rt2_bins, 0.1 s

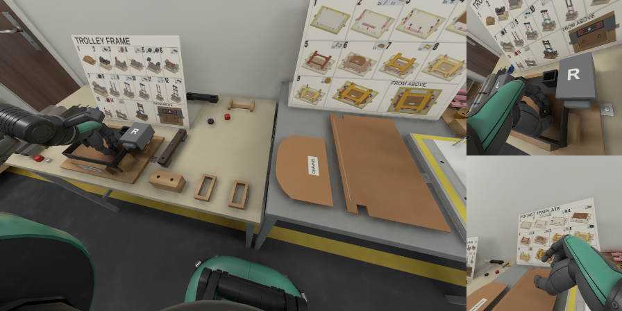R 470 -324 988, 26 84 -48, 90 -2 44, 17, tips 15 24 124, 15 69 126, 7 43 74, -10 40 66, -21 39 60. L 390 495 825, -1 -1 -100, -83 -55 1, 18, tips 17 -32 124, 24 -65 125, 7 -65 125, -10 -40 64, -21 -39 58. Base. Head 14 40. Camera 183 21 1188, 57 19 -80, 24 -97 -6

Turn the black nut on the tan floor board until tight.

0 128 128 128 128 128 128 210 128 128 128 128 128 128 128 128 128 128 128 128 128 128 128 128 129 129 128 129 85 247 128 126 128 127 130 127 128 130 127 128 128 126 128 128 127 128 128 128 128 128
